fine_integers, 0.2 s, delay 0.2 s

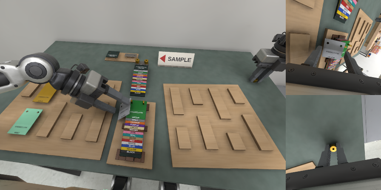R 533 -416 16, 0 0 -100, -5 -100 0, 17. L 320 108 51, 5 -72 -69, 6 -69 73, 62. Base. Head 6 52. Camera 115 8 375, 62 7 -78, 11 -99 0
53306,-41610,1594,31384,-776,46,1689,31974,10829,5147,23284,955,243,6237,0,0,0,1083,9014

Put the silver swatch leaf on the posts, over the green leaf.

53300,-41619,1500,31469,-779,38,1195,32071,9871,4229,23295,964,243,6237,2,-2,-2,1086,9011
